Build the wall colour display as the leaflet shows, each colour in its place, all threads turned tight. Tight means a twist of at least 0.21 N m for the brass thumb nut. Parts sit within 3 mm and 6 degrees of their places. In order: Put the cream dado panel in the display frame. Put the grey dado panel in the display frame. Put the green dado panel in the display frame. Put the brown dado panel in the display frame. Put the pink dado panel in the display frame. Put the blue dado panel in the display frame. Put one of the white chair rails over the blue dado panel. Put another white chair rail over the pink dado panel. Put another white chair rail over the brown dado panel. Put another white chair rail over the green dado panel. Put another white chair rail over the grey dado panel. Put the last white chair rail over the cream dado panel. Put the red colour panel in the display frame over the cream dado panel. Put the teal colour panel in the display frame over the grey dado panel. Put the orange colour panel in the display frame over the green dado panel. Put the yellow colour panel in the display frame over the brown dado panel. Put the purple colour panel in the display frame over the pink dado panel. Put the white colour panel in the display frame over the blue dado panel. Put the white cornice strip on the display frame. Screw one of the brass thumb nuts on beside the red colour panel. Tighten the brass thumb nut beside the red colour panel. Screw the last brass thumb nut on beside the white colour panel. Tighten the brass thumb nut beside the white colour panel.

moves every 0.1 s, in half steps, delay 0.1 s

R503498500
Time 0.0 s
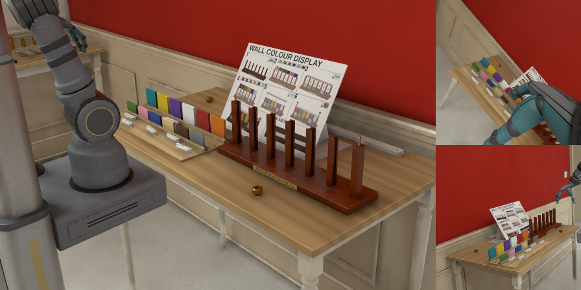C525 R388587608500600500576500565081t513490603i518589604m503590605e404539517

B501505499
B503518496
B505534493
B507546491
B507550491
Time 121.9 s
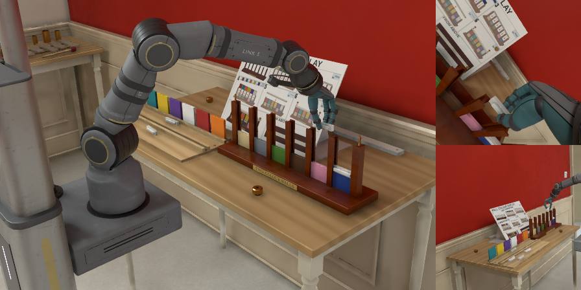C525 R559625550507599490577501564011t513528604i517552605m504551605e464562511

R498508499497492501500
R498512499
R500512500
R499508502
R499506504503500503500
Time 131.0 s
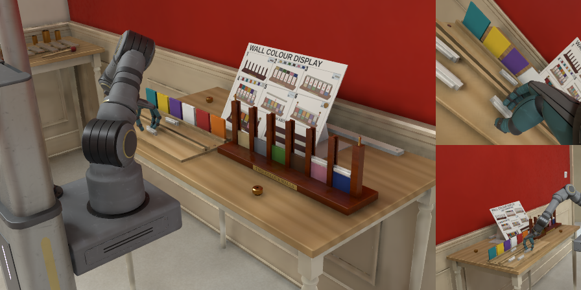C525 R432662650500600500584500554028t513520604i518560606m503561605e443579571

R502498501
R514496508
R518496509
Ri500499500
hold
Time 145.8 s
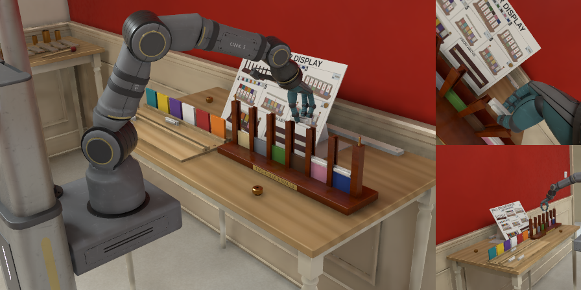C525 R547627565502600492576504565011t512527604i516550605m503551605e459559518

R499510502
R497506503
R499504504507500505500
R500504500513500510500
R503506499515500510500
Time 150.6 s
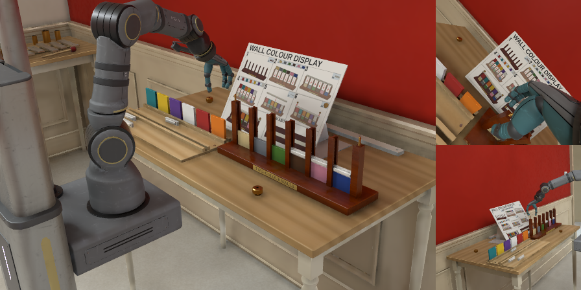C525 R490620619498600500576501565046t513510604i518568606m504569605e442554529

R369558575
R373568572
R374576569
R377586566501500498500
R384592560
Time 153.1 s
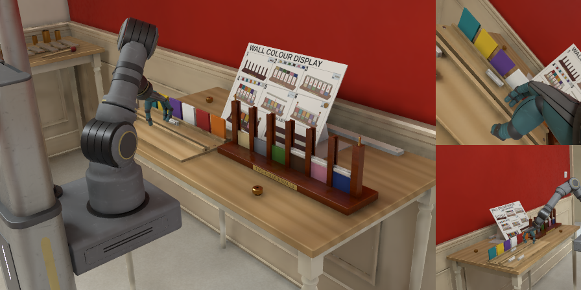C525 R442655646500600500576500565046t513510604i518568606m504569605e446570563

R499502504 B503548500
B503556500
B503560500
B503560500
B503556500
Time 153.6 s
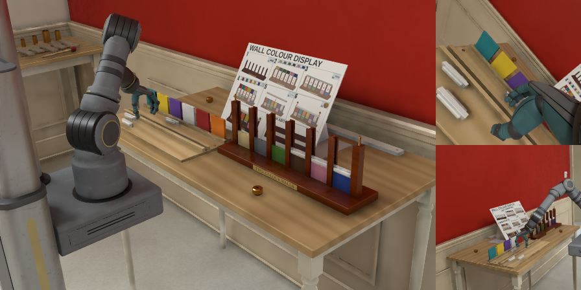C525 R426655668500600500576500565046t513510604i518568606m504569605e429570587

B502547500
B502534500
B501519500
hold
hold
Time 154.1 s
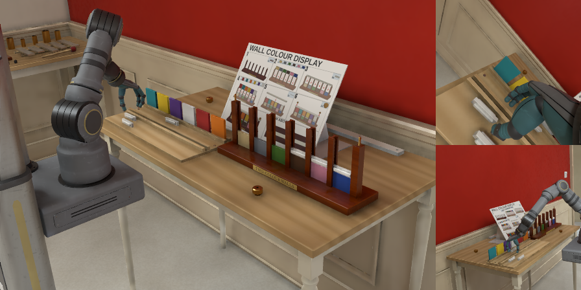C525 R415655683500600500576500565046t513510604i518568606m504569605e420569598

hold
hold
R497502503t500504500i500497500m500497500
R494504504t500506500i500495500m500495500
R486512509500498500500m500495500
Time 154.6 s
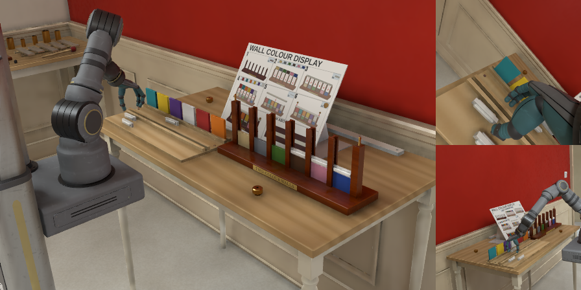C525 R415655683500600500576500565045t513510604i518568606m504568605e420570599

R480520513t500505500i500495500m500495500
R479528515t500501500i500498500m500499500
R482530512500498500500t500508499i500494499m500497499
R488528508t500499500i500499500m500499500
R495520502t500508499i500493499m500497499
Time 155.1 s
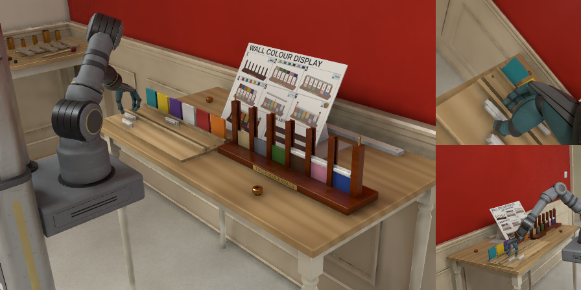C525 R412660686500600500575500566032t513517604i518561605m504562605e419573603

R495512496t500499500i500501500m500499500
R491506490
R486502486t500497501
R486500486
R487498484
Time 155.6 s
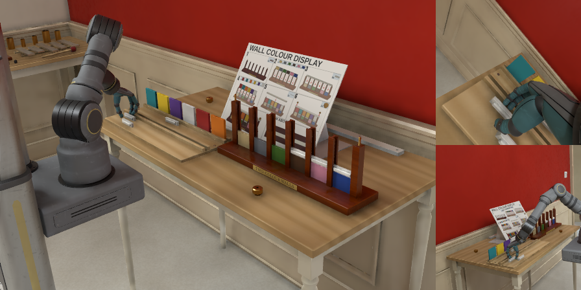C525 R409663685500600500575500566029t513518604i518560605m504561605e418574604

R488498487
R499496497
R512496509
R515496510
hold
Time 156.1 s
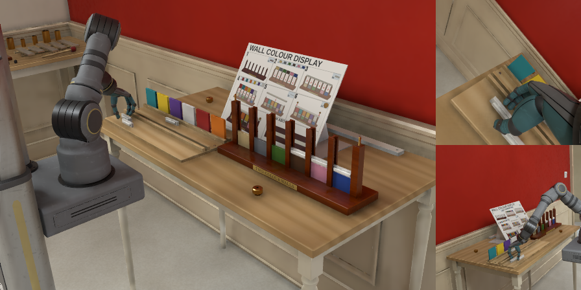C525 R408662684500600500575500566030t513518605i518561605m504561605e418574604

hold
hold
R503500499500502500500t500502500i500498501m500498501
R503502497500504500500t500507499i500497500m500499500
R503506497500508500500t500502500i500498500m500499500
R503506497500510500500m500499500
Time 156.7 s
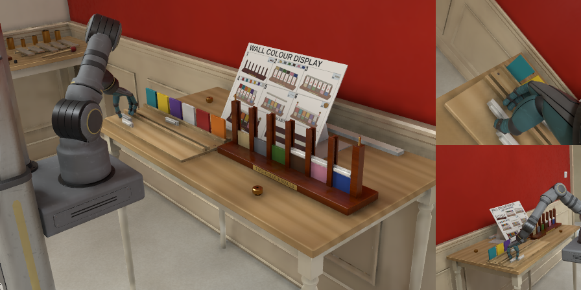C525 R409662685500600500575500566027t513520605i518559606m504559605e418574604

R503508497500512500500
R503506497502510501500
R503508499
R503508499500504500500
R503508499
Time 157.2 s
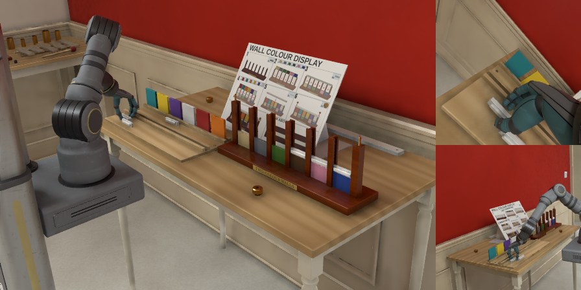C525 R409664684500600500580500560025t513521605i518558605m504559605e417575605

hold
hold
Rt500503500i500497500m500497500
R501504496t500505500i500495500m500495500
Rt500505500i500495500
Rt500505500i500495500m500495500
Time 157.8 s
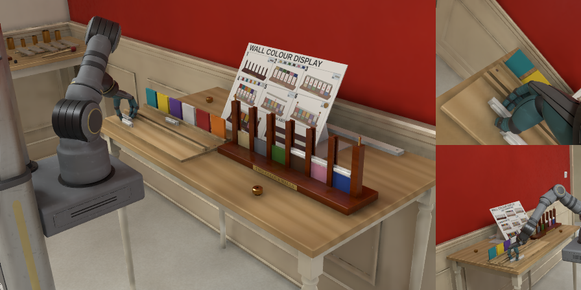C525 R409665684500600500581500559019t513524605i518555605m504555605e417576606

Rt500505500i500495500m500495500
Rt500503500i500495500m500495500
Rt500505498i500497499m500499499
Rt501514495i499492497m500497498
Rt502522491i499488495m500495497
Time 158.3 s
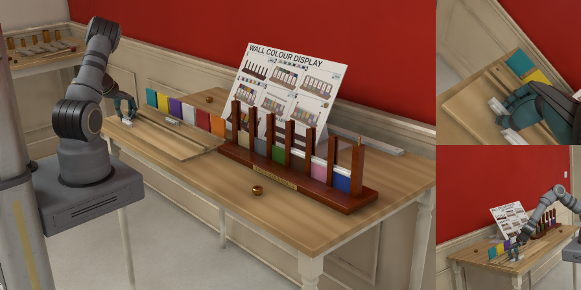C525 R409666684500600500581500559014t513525605i518551606m504552605e417576606

Rt502524491i499486494m500493497
Ri499485494m500492497
R503492499
R503482497t503522491
R517468490
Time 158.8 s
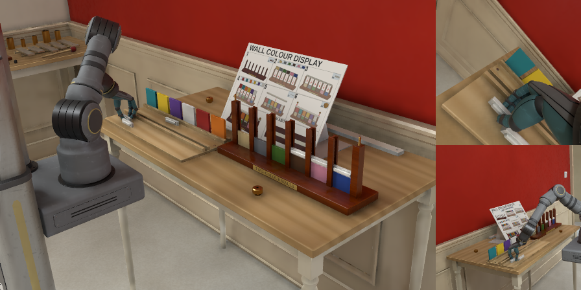C525 R409666684500600500580500559011t513527604i517551605m503552605e417576606

R539454479
R570442465500498500500
R598436448498498499500e528446423
R620434436
R631432429496500499500
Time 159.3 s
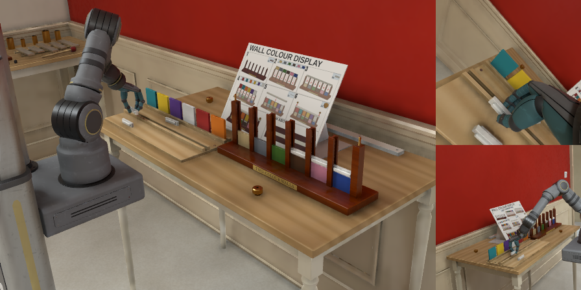C525 R419656679500600500580500560011t513527604i517551605m503551605e420568597

R636432427
R636432427496498499500
R636434422496498499500
R634434422
R633434419496500499500
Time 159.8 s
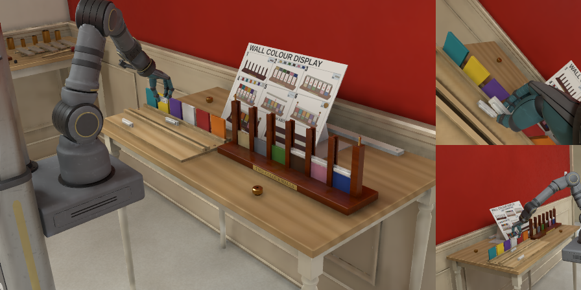C525 R448641663501600498579500561011t513527604i517551605m503551605e420558577

R632436417494500498500
R631438414495498496500t501522491
R628440409495498496500
R626442404
R622446398496498499500
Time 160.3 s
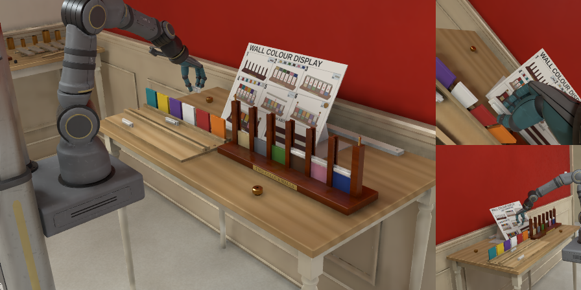C525 R477628645503600495579501561011t512527604i517551605m503551605e416555567

R620454392496498499500
R618462387495498496500
R615470382
R613480377495498496500
R610490374e552512467
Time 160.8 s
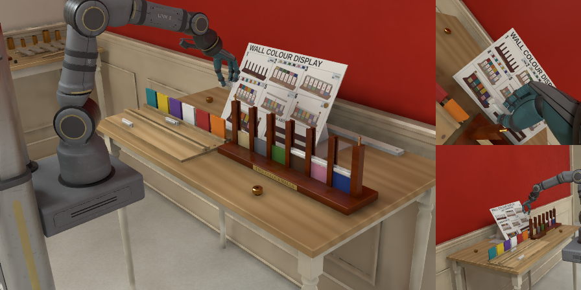C525 R505617619505600493578501562011t512528604i517551605m503552605e421555562

R606500372496498499500
R603510371
R597520373497500497500
R588528386
R571534408
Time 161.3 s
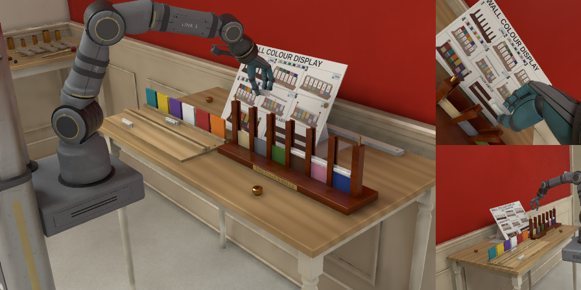C525 R526618593505599491578502563011t512528604i517551605m503552605e431559555

R549536436
R527534465
R512524485
R503514497
hold
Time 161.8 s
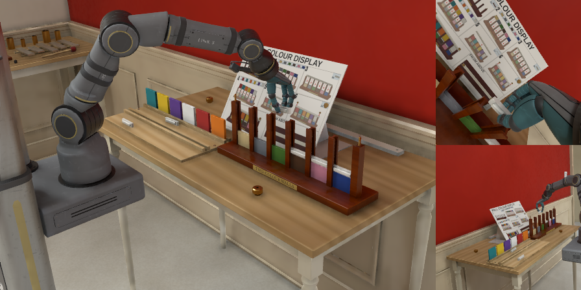C525 R536625580506599490578501563011t512528604i517551605m503552605e439564550

hold
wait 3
R499500502
R499500504
hold
R499500502
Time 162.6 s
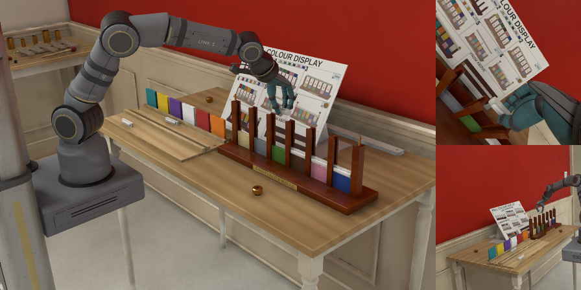C525 R536626580507599490578501563011t512528604i517551605m503552605e439564550

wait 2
R499500497499498502500
R498502495497498501500
R497504490
R497508492497500501500
R498510495
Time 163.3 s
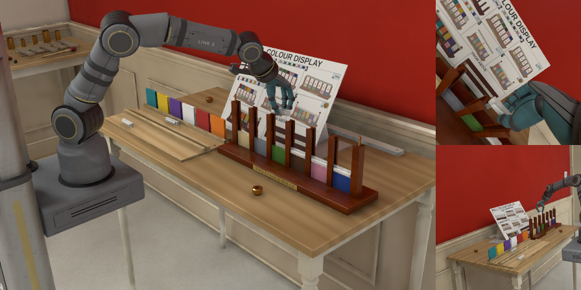C525 R535626579506599489577502563011t512528604i517551605m503552605e439564550

R498512499
R499508504
R499504504501500503500
R499504502508500507500
R503506499513500510500t502521492m501492496
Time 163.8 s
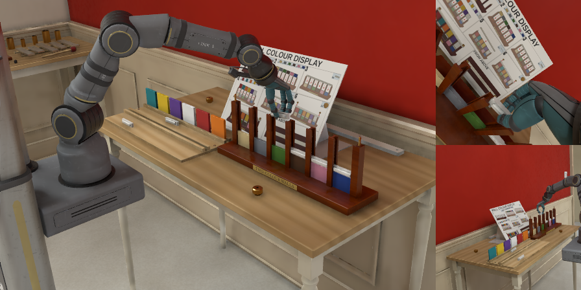C525 R535628579505599489578503563011t512528604i517551605m503552605e440564549

R503508497515500510500
R503508499512500509500
hold
R500502500
hold
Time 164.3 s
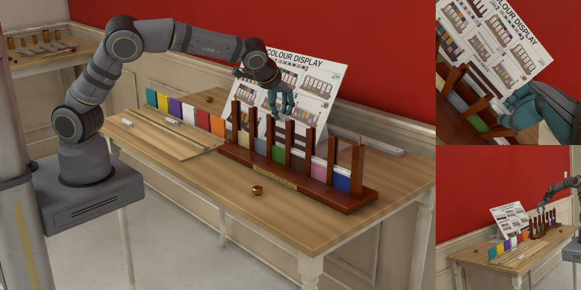C525 R535630579499600497577503563011t512527604i517551605m504552605e442566547

hold
R500508500
R500518500
R500540500
R500558500501500498500
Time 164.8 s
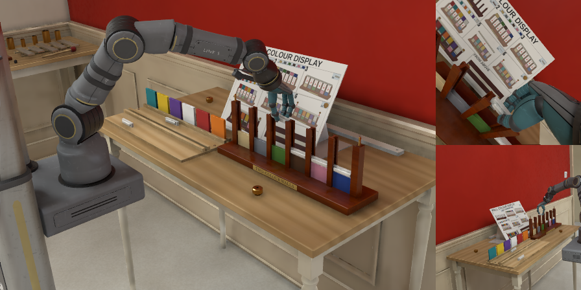C525 R535632579499600497577503563011t512527604i517551605m504552605e443567547

R501574498
R501580498
R501572498
R500558500
R500538500
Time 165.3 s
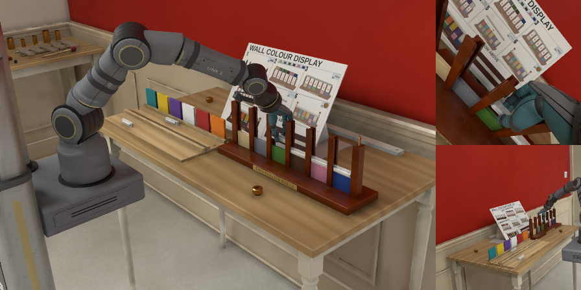C525 R535647579499600498577502563011t512527604i517551605m504552605e446570545

R500524500
R500512500
hold
hold
hold
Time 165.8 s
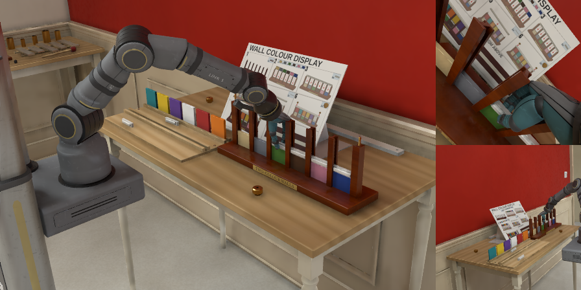C525 R535651579500600498577502563012t512527604i517552605m504552605e448571544

R500500500t501511496i500492497m500496498
Rt500499500i500499500m500499500
Ri500501500m500501500
R500496500t500499500i500502500m500502500
R500486500t500499500i500502500m500502500
R500470500t500498500i500503500m500503500
R502442501t500491500i500508500m500508500
R502416501t501487500i500513500m500513500
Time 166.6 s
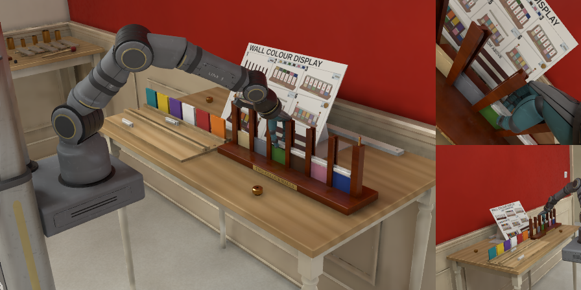C525 R535648579500600498577502563018t512524604i517555605m504555605e446570545

R500402500t501487500i501512500m500512500
R499402504
R490418515
R476436534
R454452563
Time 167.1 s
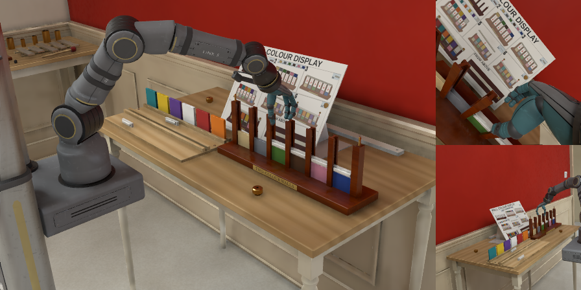C525 R535630579500600498577502563045t513511605i518568606m504568605e442566547

R432462591
R414474614
R406486624502500501500
R398498627
R395508624
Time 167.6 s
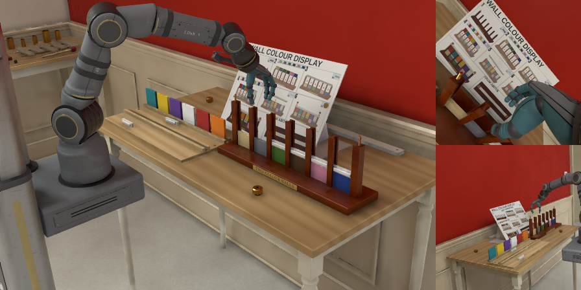C525 R521622599500600498577501563045t513510605i518568606m504568605e430558555

R392518621
R389526618
R385532612
R382536608
R379540600502500501500
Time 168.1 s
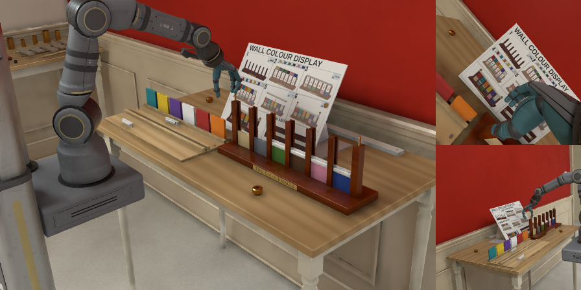C525 R497626625500600498578501563045t513510605i518568606m504568605e419555563

R375542595
R369542588
R366542585
R363542579
R361542574502502501500
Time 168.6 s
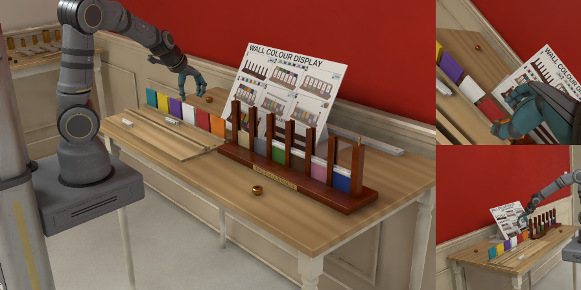C525 R469635646500600499577501563045t513510605i518568606m504568605e414554567

R359540569e517510534
R358540566
R357538564
R359540558
R373540549502500501500
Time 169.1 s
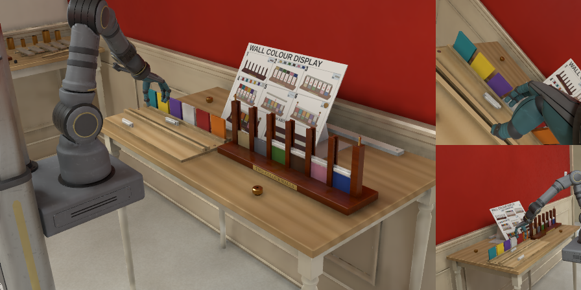C525 R438644661500600499578501563045t513510605i518568606m504568605e417557576

R394540540
R427536527
R457532515
R481520505
hold
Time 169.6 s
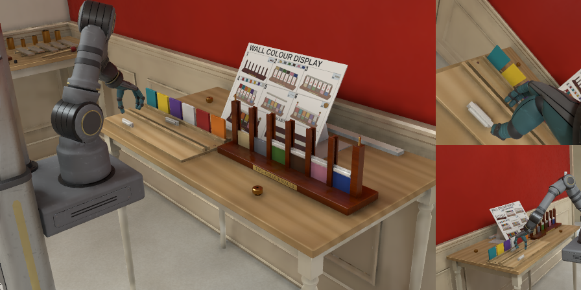C525 R416653669500600499578500563045t513510605i518568606m504568605e418562589

R501502498
hold
hold
hold
hold
R503498499
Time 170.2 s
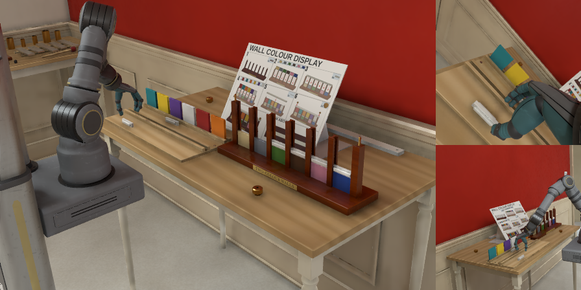C525 R415654670500600500578500563045t513510605i518568606m504568605e418563590

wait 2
R500502500t500506500i500495500m500495500
R496510505
R490522509t500506500i500495500m500495500
R489534513t500505500i500494500m500495500
R489544511t500504500i500495500m500495500
R493546508t500501500i500498500m500499500
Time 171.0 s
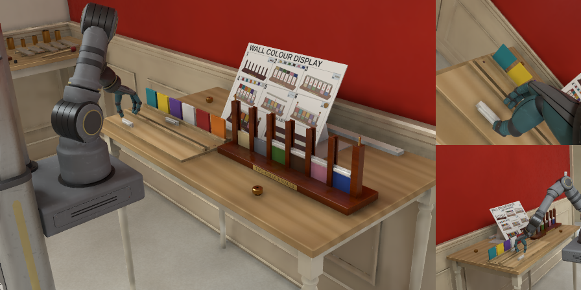C525 R414657671500600500578500563034t513516605i518562606m504563605e419565593

R497538503t500506499i500496499m500498500
R499526502t500502500i500499500
Rt500506499i500495499m500497499
Rt501513497i500491498m500495499
R501500498t500499500i500501500m499500500
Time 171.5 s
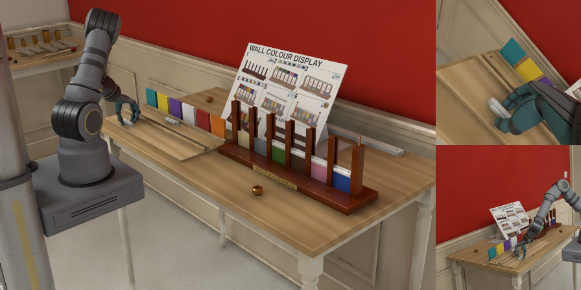C525 R413665672500600500578500563024t513521604i518558605m504559605e419568598

Rm500501501
Rt499492502i500506501m500502501
Rt499496501i500503501
Rt500502500i500498500m500497500
Rt500507500i500495500m500495500
